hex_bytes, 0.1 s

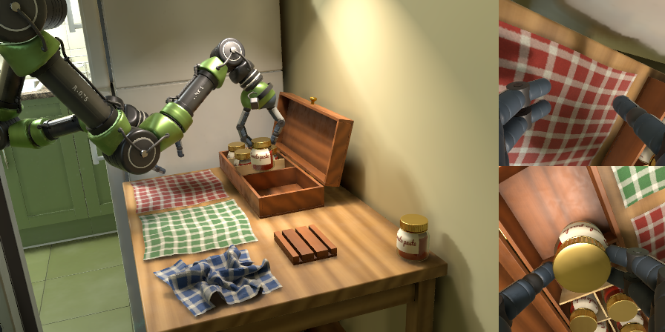R 6 365 1260, 0 100 -1, -100 0 5, 43, tips 0 -31 144, 12 30 146, -12 28 146. L -270 456 1415, 34 91 23, 75 -41 52, 59, tips 0 39 145, 12 -37 147, -12 -37 147. Base. Camera 522, -2 33 94, 100 7 0

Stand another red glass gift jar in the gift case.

77F84381A80480F7CEC6C80080080080080080080080080080080080080080080087A800800800800800800800800800800800800
